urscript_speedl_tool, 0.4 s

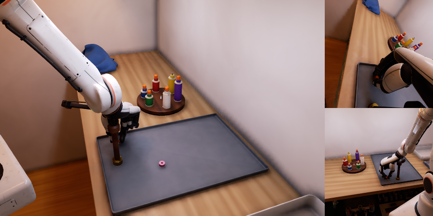R -153 572 706, -1 100 -1, 16 1 99, 4, tips 22 54 176, 34 80 178, 9 78 178, -14 60 80, -31 59 72. Base. Camera 603, 0 53 85, 100 -1 0

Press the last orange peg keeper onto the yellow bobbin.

speedl(in_tool([-0.048, 0.132, -0.120, 0.00, 0.00, 0.00]), a=5)
rq_move(255)
set_thumb([0.000, 0.000, 0.000])
set_index([0.000, 0.000, 0.000])
set_middle([0.000, 0.000, 0.000])
set_ring([0.000, 0.000, 0.000])
set_little([0.000, 0.000, 0.000])
set_base([0.000, 0.000, 0.000])
